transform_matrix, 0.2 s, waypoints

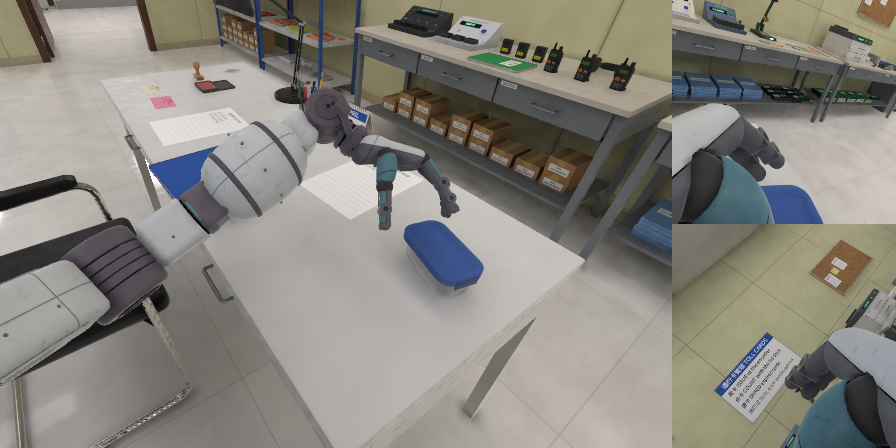R 742 -132 1161, 84 52 12, 49 -84 25, 119, tips 21 -14 152, 30 130 154, 6 130 155. L 887 355 910, -19 -75 -63, -95 30 -6, 114, tips 21 9 153, 30 -125 155, 2 -125 155. Camera 449 34 1294, 48 61 -63, 81 -59 4
right matrix: -0.230 0.486 0.843 0.742 0.149 -0.839 0.524 -0.132 0.962 0.246 0.120 1.161; gripper: 0.119; thumb: 0.021 -0.014 0.152; index: 0.030 0.130 0.154; middle: 0.006 0.130 0.155
left matrix: -0.229 -0.954 -0.195 0.887 -0.594 0.295 -0.748 0.355 0.771 -0.055 -0.634 0.910; gripper: 0.114; thumb: 0.021 0.009 0.153; index: 0.030 -0.125 0.155; middle: 0.002 -0.125 0.155

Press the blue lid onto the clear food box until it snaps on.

right matrix: -0.229 0.486 0.843 0.743 0.150 -0.838 0.524 -0.132 0.962 0.246 0.119 1.160
left matrix: -0.226 -0.954 -0.197 0.895 -0.595 0.296 -0.747 0.388 0.771 -0.052 -0.635 0.930; gripper: 0.113; index: 0.030 -0.126 0.155; middle: 0.006 -0.126 0.155
